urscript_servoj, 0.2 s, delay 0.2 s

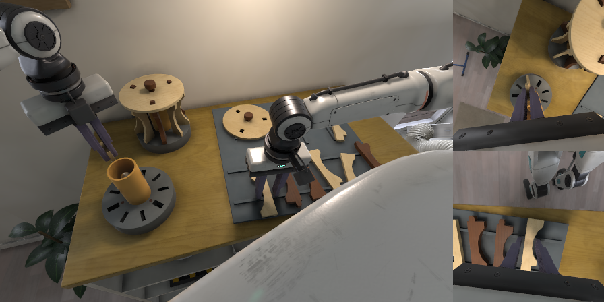R joints 76 72 -98 133 73 -78 -94, 308 -280 29, 0 0 -100, 40 92 0, 37. L joints 97 9 -96 66 98 -88 -111, 539 29 158, 0 0 -100, 21 -98 0, 7. Torso joints 373. Base. Head -32 50. Camera 135 -41 528, 54 -34 -77, -53 -85 0
servoj([1.3316, 1.2653, -1.7101, 2.3203, 1.2661, -1.3546, -1.6384]) # right
rq_move(182) # right
servoj([1.6889, 0.1544, -1.6721, 1.1538, 1.7085, -1.5419, -1.9368]) # left
rq_move(241) # left
set_torso([0.373])
set_base([0.000, 0.000, 0.0000])
set_head([-0.5619, 0.8740])

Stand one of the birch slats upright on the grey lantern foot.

servoj([1.3319, 1.2629, -1.7095, 2.3158, 1.2688, -1.3547, -1.6409]) # right
servoj([1.6701, 0.1481, -1.6787, 1.1416, 1.6961, -1.5288, -1.9425]) # left
rq_move(254) # left
set_base([0.000, 0.000, -0.0004])
